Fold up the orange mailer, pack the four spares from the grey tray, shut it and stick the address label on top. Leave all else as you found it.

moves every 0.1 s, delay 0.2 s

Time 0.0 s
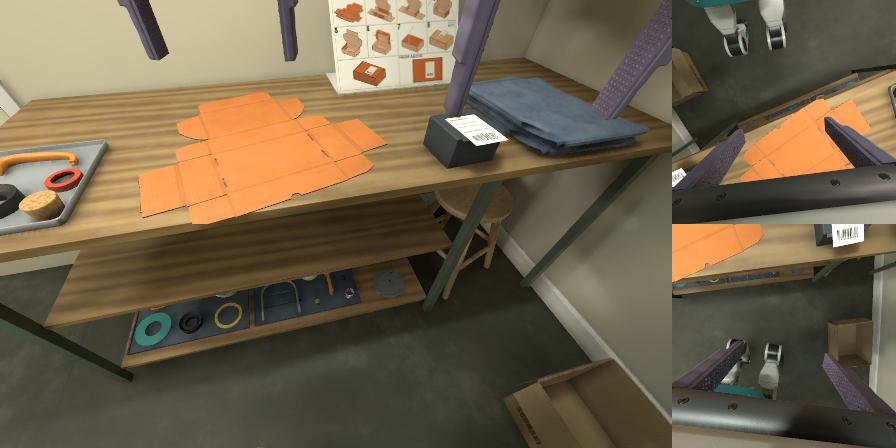C547 R542531310500600500600500497128e592477255 L469525329500600500400500504128e425476271 E502547

hold
R500498500 L500498500
R500493500e500493500 L500493500e500493500
R500486500e500485500 L500486500e500485500
R500479500e500480500 L500479500e500480500
R500475500e499479500 L500474500e502479500
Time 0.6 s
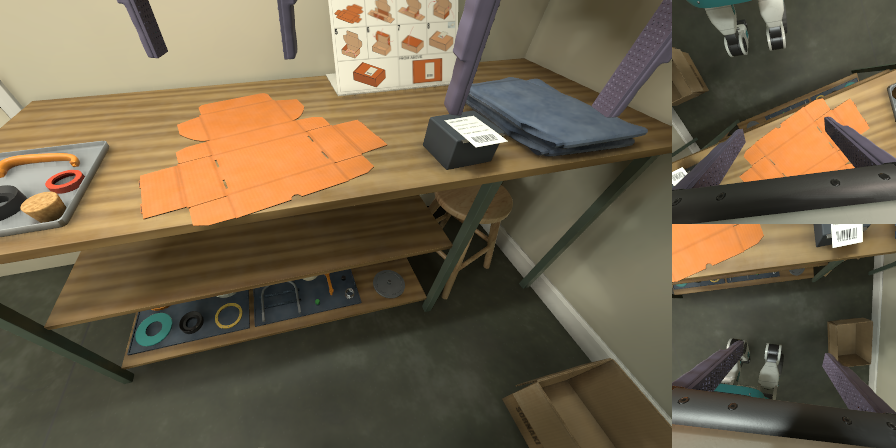C547 R542531310500600500600500497128e591478255 L469525329500600500400500504128e425477271 E502547

R500475500e499479500 L500475500e502479500
R500478500e500479500 L500479500e501480500
R500480500e500480500 L500480500e500480500
R500481500e500480500 L500480500e500480500
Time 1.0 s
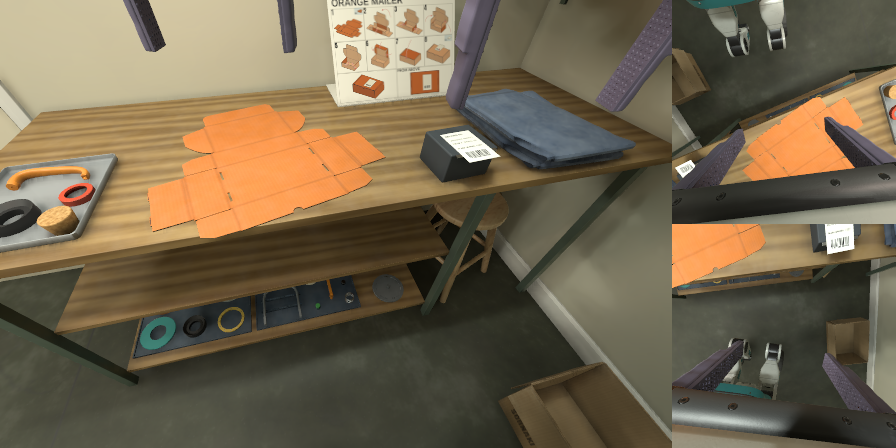C547 R542529310500600500600500497128e591478255 L469523329500600500400500504128e426477271 E502547

R500481500e500480500 L500480500e500480500
R500481500e500480500 L500481500e499480500
R500480500e500480500 L500481500e499480500
R500481500e500480500 L500481500e499480500
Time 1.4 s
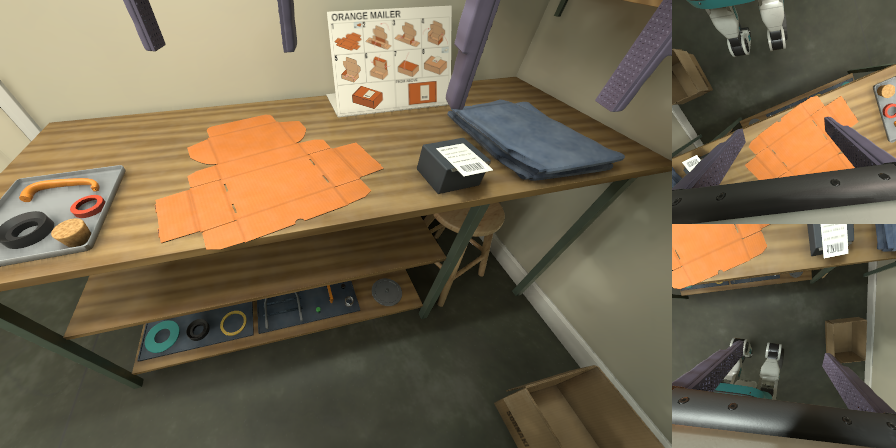C547 R542530310500600500600500497128e591478255 L469523329500600500400500504128e426477271 E502547

R500480500e500480500 L500481500e500480500
R500482500e501480500 L500482500e499480500
R500486500e502481500 L500486500e497480500
R500493500e502488500 L500493500e498487500
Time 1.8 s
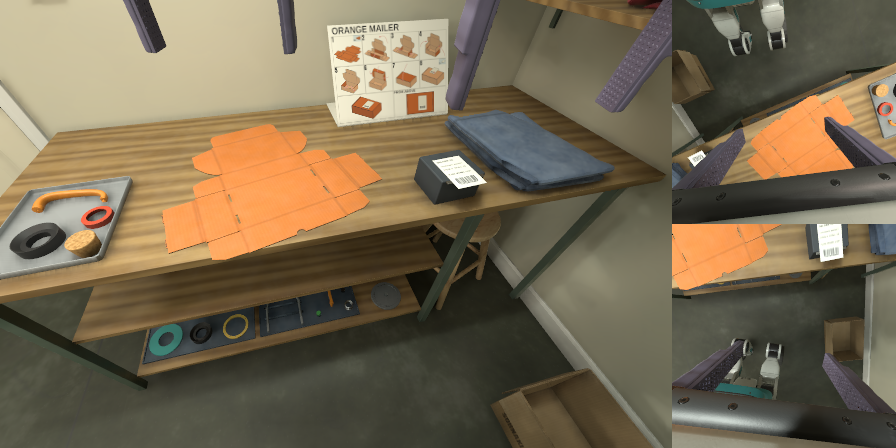C547 R542530310500600500600500497128e591478255 L469524329500600500400500504128e426477271 E502547

hold
hold
hold
R500499500
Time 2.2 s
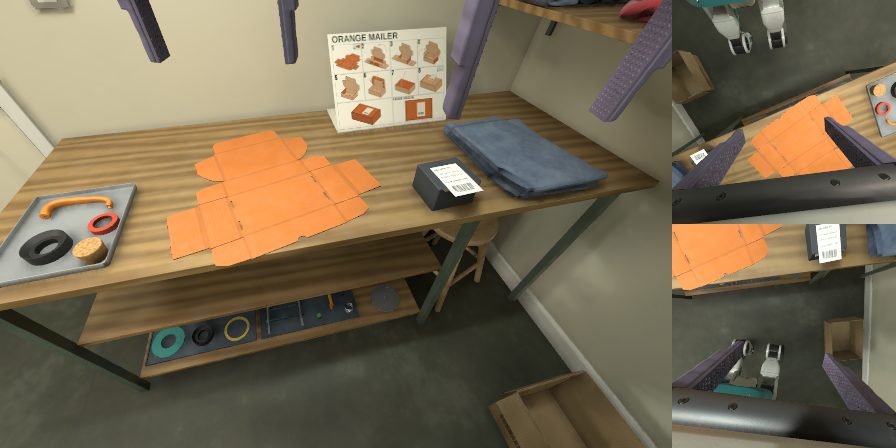C547 R542532310500600500600500497128e592477255 L469526329500600500400500504128e425476271 E502547

L500499500
L499500500
L497502501500498499500e494504503
L494505503499496498500e486509507
L490509504499494496500e478513510
L485512506500491494500e469518510
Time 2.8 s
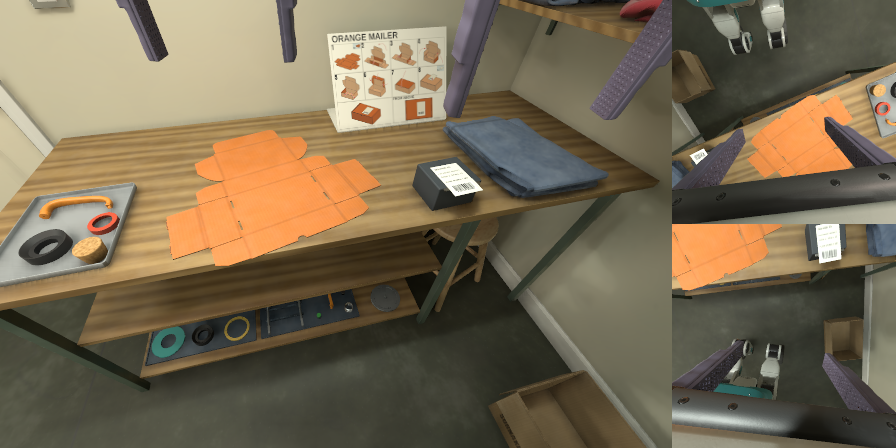C547 R542531310500600500600500497128e591477255 L468525329500600500400500503128e424477271 E502547

L480512508501488493500e463525510
L476511511502485492500e459530509
L471509513503482491500e456534506
L464507515505479491500e455537501
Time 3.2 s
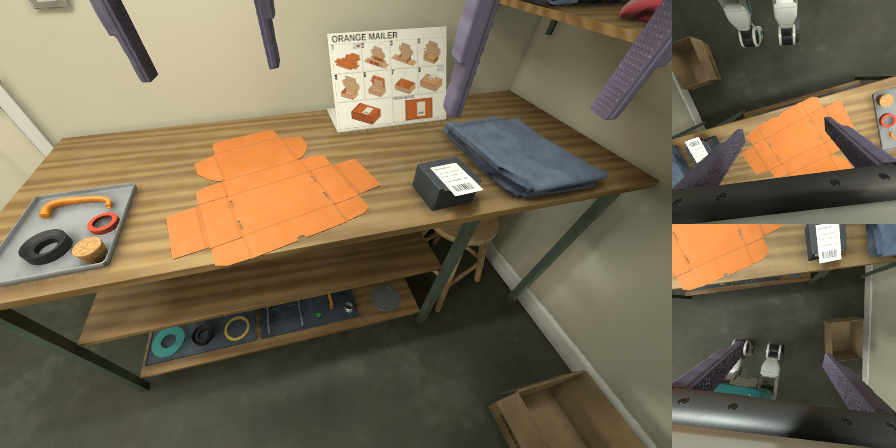C547 R542531310500600500600500497128e592477255 L462530332508600501401508490128e412485275 E502547

L458505515506476491500e456538496
L455503515507474491500e459537490
L452501514507474491500e464534487
L453500511507476492500e469532485
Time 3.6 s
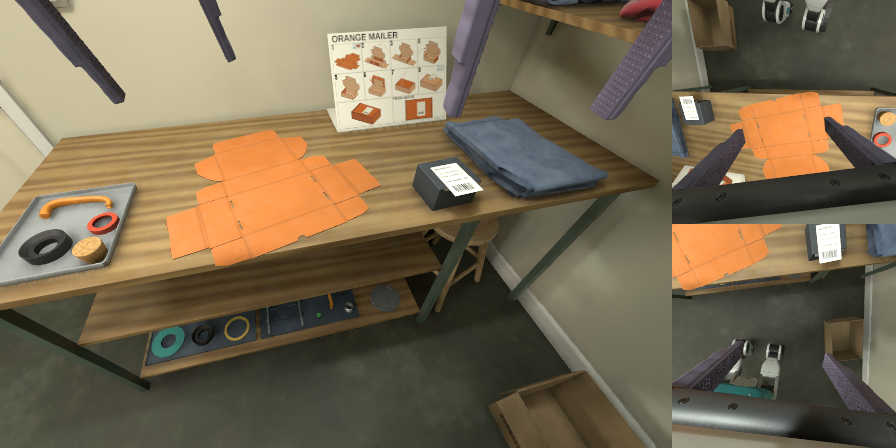C547 R542532310500600500600500497128e592477255 L447533338520597512411523461128e393501276 E502547

L456499508506478494500e476525485
L464498505505482496500e483518488
L475498503504488498500e489511491
L487499501502494499500
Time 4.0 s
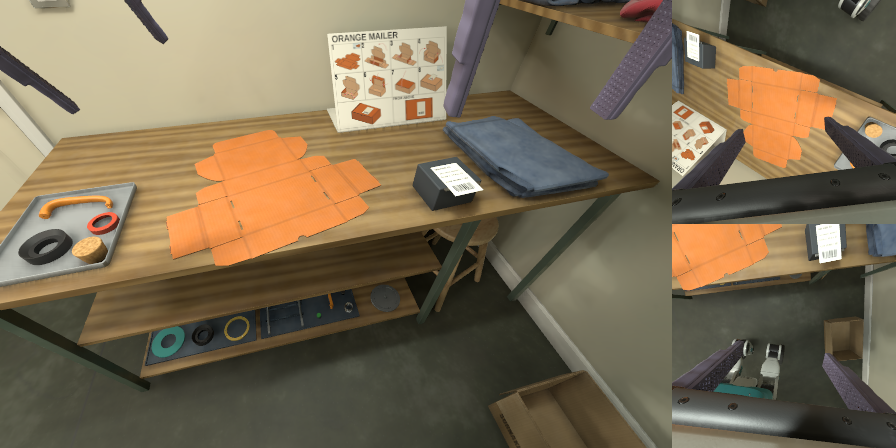C547 R542531310500600500600500497128e592477255 L427533343524592531435539435128e379514270 E502547

hold
hold
hold
L500500500
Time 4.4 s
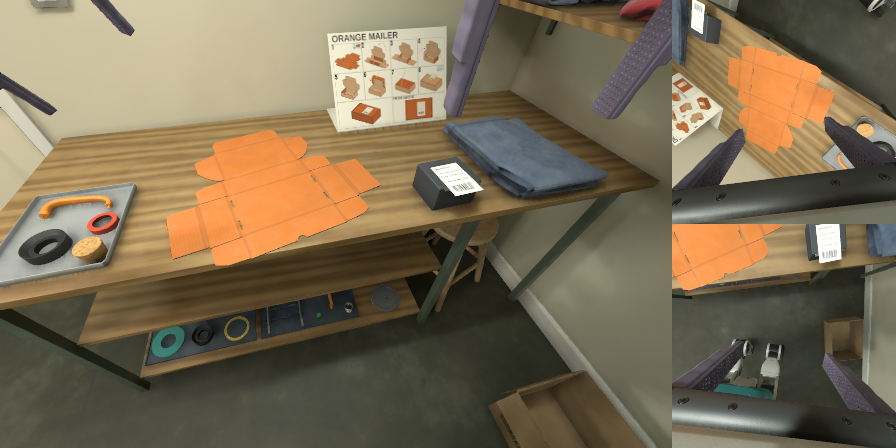C547 R542531310500600500600500497128e592477255 L420533344522590537444543429128e375517267 E502547

hold
R500501502500501500500
R499503506501503501500e505506507
R498505511502506503500e510513513
R498506515503509504500e513519517
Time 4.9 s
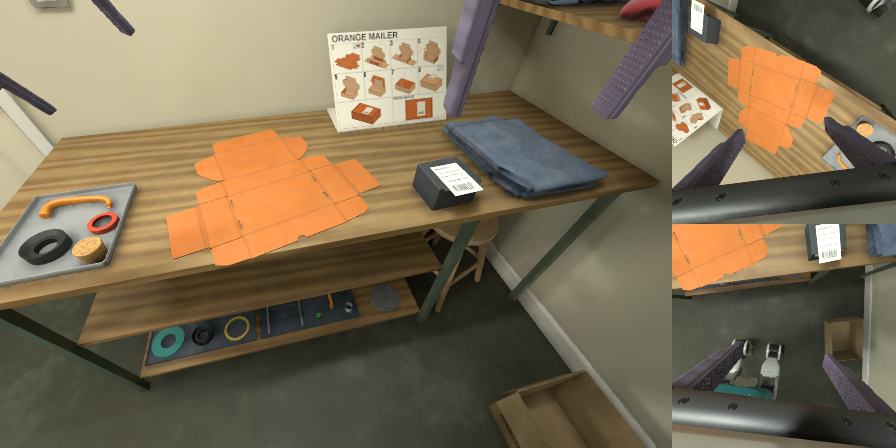C547 R542531310500600500600500496128e591477255 L420533344522590537443542429128e375517267 E502547

R498507520504512505500e514525519
R500507524505515507500e517530520
R504507528505519509500e519534519
R509506530505522511500e520537518
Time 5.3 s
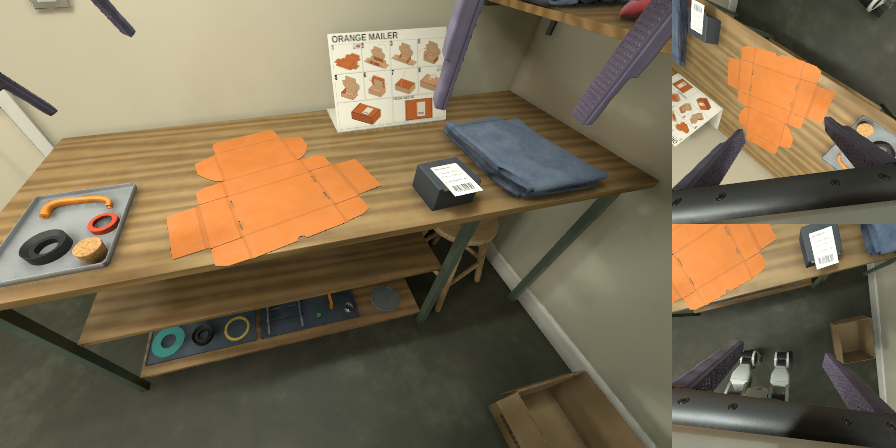C547 R541534317495600505598506483128e596485262 L420533344522590537443542429128e375517267 E502547

R514506532505525512500e521539514
R520506532504527512500e520538509
R524506530503528512500e518536506
R527506526503527511500e516535504
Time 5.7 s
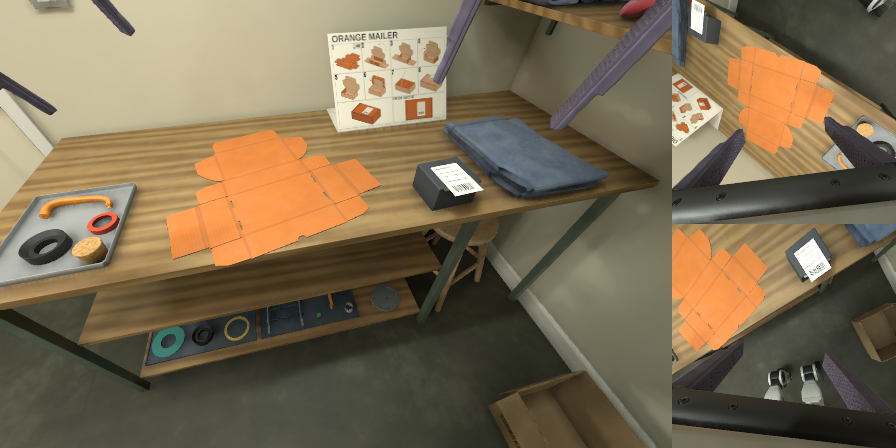C547 R545537330483597516586522454128e605501270 L420533344522590537443542429128e375517267 E502547

R528506522502524509500e514529500
R526505517501520508500e511522498
R520503512501515506500e509515496
R512502507501509503500e505510498
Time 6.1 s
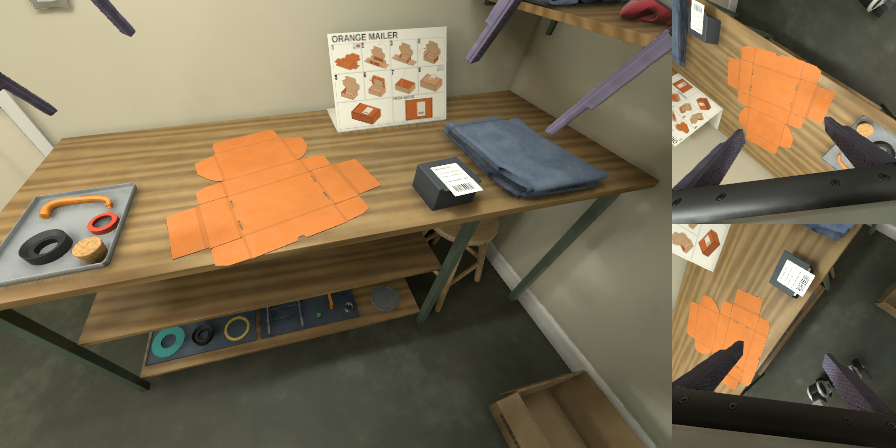C547 R556539341476593528557537426128e612515271 L420533344522590537443542429128e375517267 E502547

R504501503
hold
hold
hold
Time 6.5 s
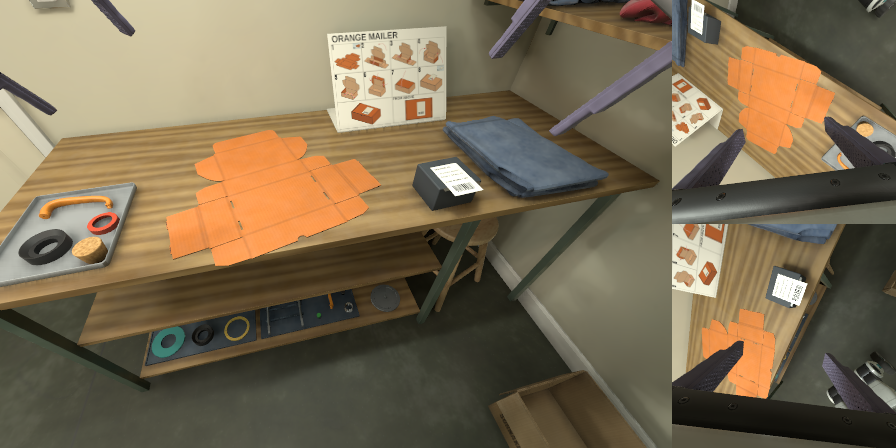C547 R562540345475591532542540419128e614520270 L420533344522590537443542429128e375517267 E502547

hold
B505500504
B515500511
B527500520
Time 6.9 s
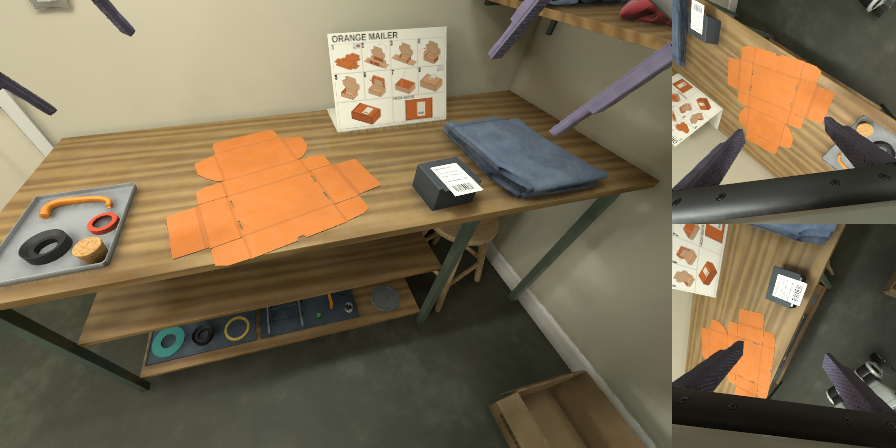C547 R562540345475591532543540419128e614520270 L420533344522590537443542429128e375517267 E502547

B538501528
B548502535
L499501500 B555502541
B560502545
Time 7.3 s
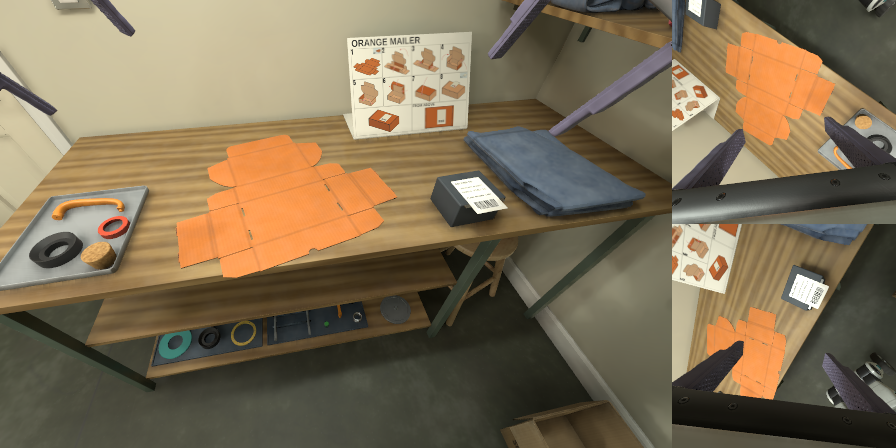C546 R562540345475591533543541419128e615520266 L420533344522590537443543429128e376517266 E502547

R499500501 B564503548
L499500500 B566503549
B565503548
L499500500500499500500 B561503546
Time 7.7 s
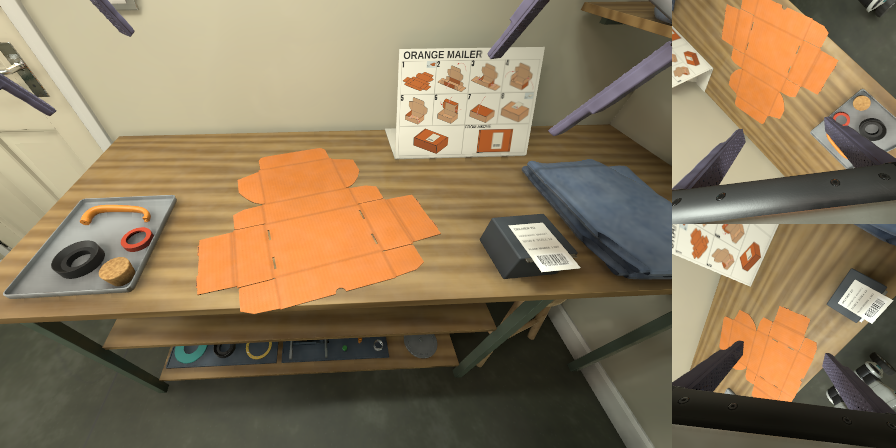C546 R562540345475591532543540419128e615520265 L420533344522590537443543429128e376517266 E502547

B556503543
L500500499500500500500 B550502537
B541501531
R501500499 L501499500 B531500523
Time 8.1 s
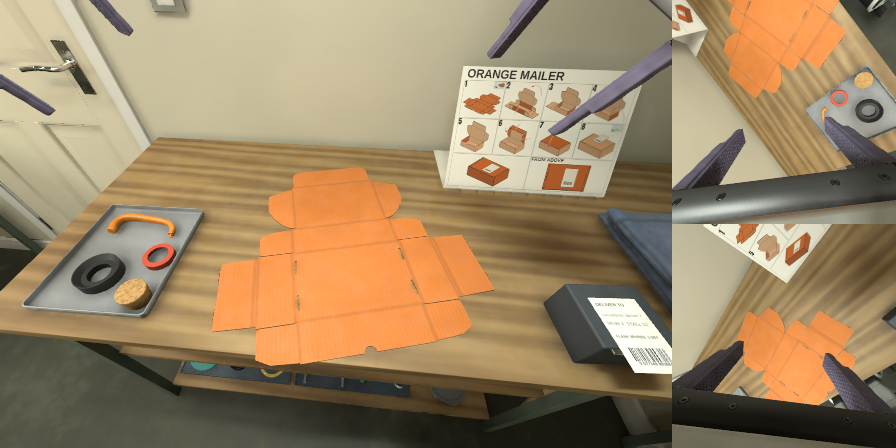C547 R562540345475591532543540419128e615520266 L419533344522590537444543429128e376517265 E502547

B520500515
R501499498 L501499499
R501499498
L501499498
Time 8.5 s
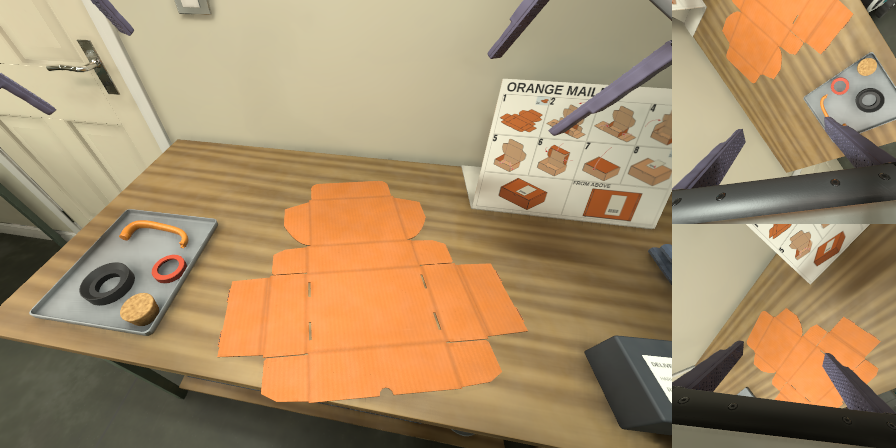C547 R562541345475591532543540419128e614520269 L420533344522590536444542429128e376517266 E502547

hold
hold
hold
hold
